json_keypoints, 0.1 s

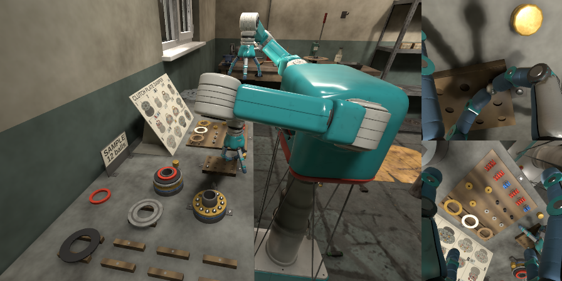R 280 -292 1152, 0 0 -100, 0 100 0, 126, tips 0 -72 123, 71 0 123, 0 71 123, -71 0 123. L 309 27 872, 0 0 -100, -87 -50 0, 8, tips 0 11 110, 89 0 115, 0 -11 110, -91 0 112. Camera 318 713 1366, 11 -85 -51, -99 -13 1
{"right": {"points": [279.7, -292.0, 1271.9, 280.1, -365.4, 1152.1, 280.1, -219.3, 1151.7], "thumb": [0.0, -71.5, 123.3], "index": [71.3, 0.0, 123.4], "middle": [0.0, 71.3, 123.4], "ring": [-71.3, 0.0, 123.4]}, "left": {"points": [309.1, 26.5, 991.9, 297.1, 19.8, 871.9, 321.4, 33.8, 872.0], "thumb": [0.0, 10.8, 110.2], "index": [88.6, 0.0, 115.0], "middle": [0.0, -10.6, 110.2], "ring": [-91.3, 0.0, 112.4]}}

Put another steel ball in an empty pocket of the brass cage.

{"right": {"points": [279.5, -291.6, 1271.8, 280.1, -365.0, 1152.0, 280.0, -218.9, 1151.6], "index": [71.4, 0.0, 123.3], "middle": [0.0, 71.4, 123.3], "ring": [-71.4, 0.0, 123.3]}, "left": {"points": [315.0, 38.4, 1010.1, 305.9, 34.7, 890.1, 323.2, 44.7, 890.2], "thumb": [0.0, 8.5, 108.4], "index": [87.9, 0.0, 115.8], "middle": [0.0, -6.4, 107.5], "ring": [-85.7, 0.0, 116.5]}}
